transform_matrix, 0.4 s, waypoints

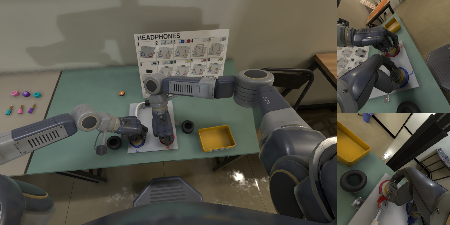R 341 -19 844, 0 0 -100, -99 -12 0, 35, tips 16 22 124, 25 71 125, 6 72 125, -10 42 56, -21 42 52. L 342 114 844, -1 0 -100, -19 98 1, 35, tips 15 -22 124, 24 -72 125, 6 -71 125, -10 -42 56, -22 -41 51. Base. Head -5 60. Camera 100 -6 1456, 50 -4 -87, -9 -100 0
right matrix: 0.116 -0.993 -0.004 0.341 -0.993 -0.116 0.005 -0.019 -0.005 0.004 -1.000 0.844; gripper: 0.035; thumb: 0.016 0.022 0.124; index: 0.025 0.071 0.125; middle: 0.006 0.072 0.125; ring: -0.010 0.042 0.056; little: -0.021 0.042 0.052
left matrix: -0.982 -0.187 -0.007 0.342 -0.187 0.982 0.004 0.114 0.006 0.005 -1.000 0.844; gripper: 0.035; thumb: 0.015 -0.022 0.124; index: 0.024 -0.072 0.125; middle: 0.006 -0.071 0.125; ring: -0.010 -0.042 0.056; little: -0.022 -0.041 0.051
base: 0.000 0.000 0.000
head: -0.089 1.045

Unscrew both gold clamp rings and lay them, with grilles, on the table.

right matrix: 0.698 -0.716 -0.003 0.341 -0.716 -0.698 0.002 -0.018 -0.004 0.001 -1.000 0.842; gripper: 0.020; thumb: 0.016 0.044 0.118; index: 0.022 0.060 0.122; middle: 0.005 0.061 0.122; ring: -0.011 0.042 0.056
left matrix: -0.670 -0.743 -0.005 0.341 -0.743 0.670 0.005 0.113 -0.001 0.007 -1.000 0.841; gripper: 0.020; thumb: 0.017 -0.043 0.119; index: 0.022 -0.061 0.123; middle: 0.005 -0.060 0.122; little: -0.021 -0.041 0.051
head: -0.088 1.044
